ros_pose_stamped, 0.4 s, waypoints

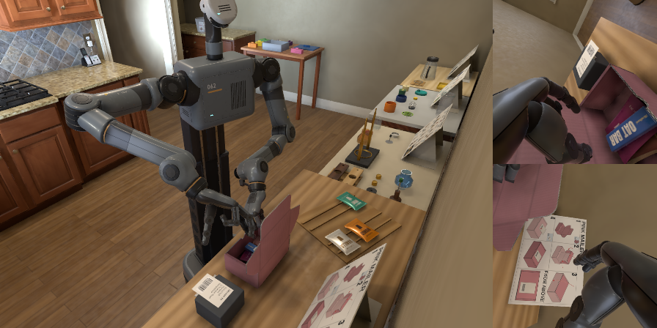R 599 -308 361, 60 -22 -77, 35 94 0, 96, tips 17 -13 122, 29 106 123, 6 107 125, -13 40 67. L 465 -100 158, 46 13 -88, -42 91 -8, 31, tips 17 -13 124, 26 -79 125, 6 -44 75, -13 -40 67. Base. Camera 1124 -607 971, -69 48 -54, 58 82 -2
right_pose: {position: {x: 0.5993, y: -0.3083, z: 0.3614}, orientation: {x: 0.165, y: 0.925, z: -0.062, w: 0.336}}
right_gripper: {position: 0.0960}
right_thumb: {thumb_x: 0.0169, thumb_y: -0.0129, thumb_z: 0.1219}
right_index: {index_x: 0.0291, index_y: 0.1060, index_z: 0.1235}
right_middle: {middle_x: 0.0056, middle_y: 0.1070, middle_z: 0.1246}
right_ring: {ring_x: -0.0131, ring_y: 0.0401, ring_z: 0.0666}
left_pose: {position: {x: 0.4649, y: -0.0996, z: 0.1578}, orientation: {x: -0.217, y: 0.945, z: 0.014, w: 0.245}}
left_gripper: {position: 0.0314}
left_thumb: {thumb_x: 0.0167, thumb_y: -0.0133, thumb_z: 0.1237}
left_index: {index_x: 0.0264, index_y: -0.0787, index_z: 0.1246}
left_middle: {middle_x: 0.0056, middle_y: -0.0437, middle_z: 0.0747}
left_ring: {ring_x: -0.0131, ring_y: -0.0402, ring_z: 0.0668}
base: {forward: 0.0000, left: 0.0000, turn_left: 0.000}

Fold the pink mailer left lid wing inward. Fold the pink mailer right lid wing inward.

right_pose: {position: {x: 0.5999, y: -0.3087, z: 0.3891}, orientation: {x: 0.166, y: 0.925, z: -0.061, w: 0.337}}
right_thumb: {thumb_x: 0.0168, thumb_y: -0.0127, thumb_z: 0.1219}
right_index: {index_x: 0.0291, index_y: 0.1059, index_z: 0.1235}
right_ring: {ring_x: -0.0130, ring_y: 0.0401, ring_z: 0.0664}
left_pose: {position: {x: 0.4654, y: -0.0995, z: 0.1862}, orientation: {x: -0.217, y: 0.945, z: 0.014, w: 0.245}}
left_thumb: {thumb_x: 0.0168, thumb_y: -0.0132, thumb_z: 0.1237}
left_index: {index_x: 0.0265, index_y: -0.0788, index_z: 0.1245}
left_middle: {middle_x: 0.0056, middle_y: -0.0433, middle_z: 0.0744}
left_ring: {ring_x: -0.0133, ring_y: -0.0403, ring_z: 0.0660}
base: {forward: 0.0000, left: 0.0001, turn_left: 0.000}
